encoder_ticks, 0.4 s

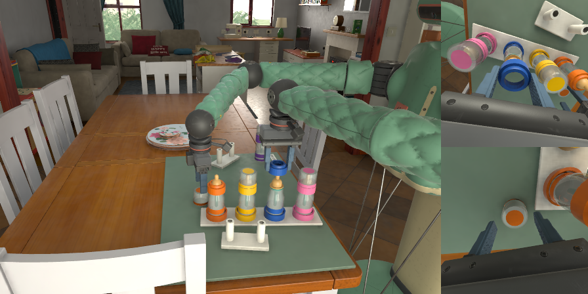R joints 89 27 -96 89 -91 84 -122, 846 -35 859, 0 0 -100, -6 100 0, 67. L joints 98 41 -94 121 -84 88 164, 637 90 970, 0 0 -100, 100 -10 0, 52. Torso joints 591. Base. Camera 958 870 1393, -17 -90 -40, -98 19 1
3065,2356,956,3059,1014,2998,662,67,3167,2520,976,3425,1088,3047,3912,52,591,0,0,2048

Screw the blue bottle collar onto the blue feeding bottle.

3065,2356,956,3059,1014,2998,663,67,3166,2519,976,3429,1086,3045,3952,44,591,0,0,2048
